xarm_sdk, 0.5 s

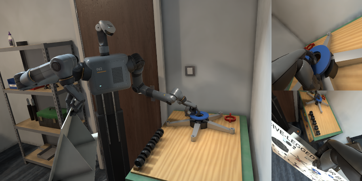R 481 -292 1234, -11 -49 -87, 18 85 -50, 0, tips 17 40 123, 24 53 124, 6 53 124, -14 43 56. L 248 554 904, 2 5 -100, -39 -92 -5, 17, tips 17 -23 108, 26 -68 109, 6 -45 63, -14 -43 56. Base. Camera 1372 -295 1545, -90 33 -28, 37 92 -10
right.set_servo_cartesian([480.9, -291.9, 1234.2, -150.1, 0.0, 167.7])
right.set_gripper_position(0)
right.move_thumb(17.1, 39.8, 123.4)
right.move_index(24.0, 52.6, 124.5)
right.move_middle(5.6, 52.9, 124.1)
right.move_ring(-13.6, 43.2, 56.3)
left.set_servo_cartesian([248.2, 554.2, 904.4, -177.3, 0.2, -22.9])
left.set_gripper_position(154)
left.move_thumb(17.2, -22.6, 107.8)
left.move_index(25.9, -68.3, 109.2)
left.move_middle(5.6, -44.7, 63.5)
left.move_ring(-13.5, -42.6, 56.3)
base.move(0.0, 0.0, 0.0)

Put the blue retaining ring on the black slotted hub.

right.set_servo_cartesian([481.1, -291.1, 1235.2, -149.9, 0.0, 167.7])
right.move_thumb(25.6, 79.8, 100.3)
right.move_index(22.0, 26.0, 108.7)
right.move_middle(5.6, 38.0, 115.3)
right.move_ring(-13.5, 43.3, 56.3)
left.set_servo_cartesian([248.6, 554.1, 907.8, -177.5, 0.2, -22.9])
left.set_gripper_position(202)
left.move_thumb(16.5, -19.5, 107.9)
left.move_index(26.0, -72.3, 109.8)
left.move_middle(5.6, -44.7, 63.4)
left.move_ring(-13.3, -41.8, 56.7)
base.move(0.1, 0.0, 0.0)
